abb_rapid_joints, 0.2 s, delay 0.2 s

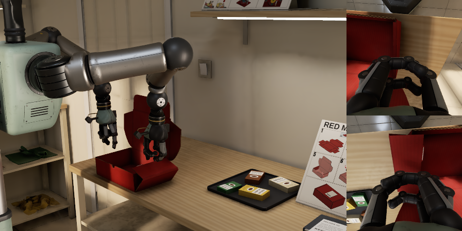R joints 103 39 -119 114 -62 3 71, 470 -174 111, 0 8 -100, -2 100 8, 28, tips 0 2 133, 23 -22 97, 0 48 145, -23 -22 97. L joints 105 33 -121 115 -60 3 79, 463 140 112, 0 -8 -100, -1 100 -8, 27, tips 0 1 136, 23 20 91, 0 -44 148, -23 24 93. Torso joints 846. Base. Camera -553 -1476 685, 63 74 -24, 75 -66 -3
T_ROB_R: MoveAbsJ [103.4,39.2,-119.4,113.9,-62.3,2.7,71.4], vmax, fine, tool0;
T_ROB_R: g_MoveTo 27.7;
T_ROB_R: Set_thumb [0.0,2.3,132.9];
T_ROB_R: Set_index [23.0,-21.9,97.5];
T_ROB_R: Set_middle [0.0,47.7,145.4];
T_ROB_R: Set_ring [-23.0,-22.0,97.1];
T_ROB_L: MoveAbsJ [105.2,33.2,-121.3,114.8,-59.8,2.9,79.4], vmax, fine, tool0;
T_ROB_L: g_MoveTo 26.8;
T_ROB_L: Set_thumb [0.0,0.7,136.4];
T_ROB_L: Set_index [23.0,19.6,91.5];
T_ROB_L: Set_middle [0.0,-43.8,148.3];
T_ROB_L: Set_ring [-23.0,23.8,92.6];
Set_torso [845.8];
Set_base [0.0,0.0,0.0];

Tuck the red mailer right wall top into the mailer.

T_ROB_R: MoveAbsJ [103.6,39.6,-119.6,114.1,-61.8,2.9,71.1], vmax, fine, tool0;
T_ROB_R: g_MoveTo 28.2;
T_ROB_R: Set_thumb [0.0,1.0,134.9];
T_ROB_R: Set_index [23.0,-21.9,97.6];
T_ROB_R: Set_middle [0.0,47.2,145.4];
T_ROB_R: Set_ring [-23.0,-22.6,96.5];
T_ROB_L: MoveAbsJ [105.2,33.7,-121.3,114.8,-59.4,3.1,78.9], vmax, fine, tool0;
T_ROB_L: g_MoveTo 26.6;
T_ROB_L: Set_thumb [0.0,-1.5,135.2];
T_ROB_L: Set_index [23.0,19.6,91.7];
T_ROB_L: Set_middle [0.0,-45.4,147.2];
T_ROB_L: Set_ring [-23.0,23.5,92.4];
Set_base [-0.1,0.0,0.0];
